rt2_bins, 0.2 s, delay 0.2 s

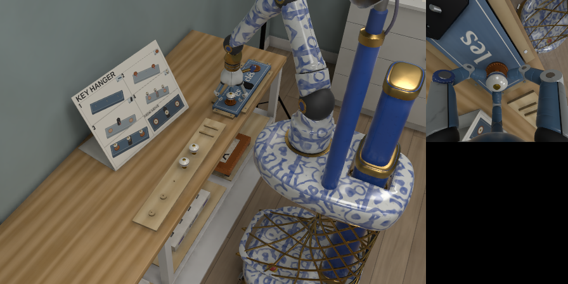R 430 -171 42, 0 0 -100, -38 92 0, 40, tips 0 -28 133, 24 14 133, -24 14 133. Base. Camera -153 1157 1265, 31 -63 -71, -89 -45 1

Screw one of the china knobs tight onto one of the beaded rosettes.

0 128 128 128 128 129 157 184 128 128 128 128 128 128 128 128 128 128 128 128
